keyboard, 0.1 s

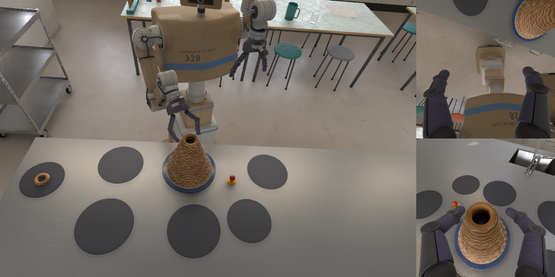R -24 746 626, 38 55 -75, -89 1 -45, 72, tips 0 -45 146, 0 44 147. L 208 582 841, 0 100 -1, -94 0 -35, 126, tips 0 75 146, 0 -74 147. Base. Camera 994, 6 77 63, 100 -8 0

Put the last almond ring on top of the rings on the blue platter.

R> a22 r2 s3 e2 x8 thumb 0 1 0
